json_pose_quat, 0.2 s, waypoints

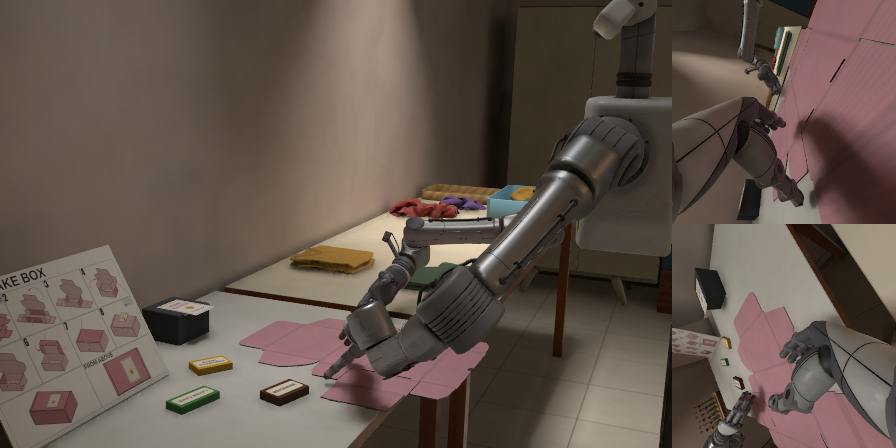R 638 -192 861, -15 99 5, 52 12 -84, 62, tips 12 12 134, 25 90 135, 6 90 135, -11 90 131. L 577 151 815, 61 -18 -77, -3 97 -25, 104, tips 9 10 133, 25 -107 136, 7 -113 135, -11 -113 132. Base. Camera -40 1653 1429, 38 -90 -19, -92 -40 2
{"right": {"position": [0.638, -0.192, 0.861], "rotation": [0.708, -0.647, -0.241, -0.150], "gripper": 0.062, "thumb": [0.012, 0.012, 0.134], "index": [0.025, 0.090, 0.135], "middle": [0.006, 0.090, 0.135], "ring": [-0.011, 0.090, 0.131]}, "left": {"position": [0.577, 0.151, 0.815], "rotation": [0.320, -0.054, 0.939, -0.116], "gripper": 0.104, "thumb": [0.009, 0.010, 0.133], "index": [0.025, -0.107, 0.136], "middle": [0.007, -0.113, 0.135], "ring": [-0.011, -0.113, 0.132]}, "base": [0.000, 0.000, 0.000]}

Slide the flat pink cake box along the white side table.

{"right": {"position": [0.639, -0.192, 0.861], "rotation": [0.707, -0.647, -0.243, -0.150]}, "left": {"position": [0.548, 0.154, 0.800], "rotation": [0.326, -0.059, 0.937, -0.109], "thumb": [0.009, 0.009, 0.133], "index": [0.025, -0.112, 0.135], "middle": [0.006, -0.112, 0.135], "ring": [-0.011, -0.113, 0.131]}}
